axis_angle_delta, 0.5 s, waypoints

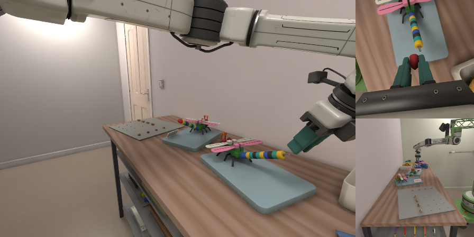R 891 -7 171, -2 55 -84, 100 4 0, 20. Base. Camera 517 -270 325, 27 94 -23, 96 -28 -1

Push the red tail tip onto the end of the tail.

position: 1.6 0.9 -1.3; rotation: 0.96 0.06 0.29 12.5; gripper: 1.2
base: 0.0 0.0 0.0
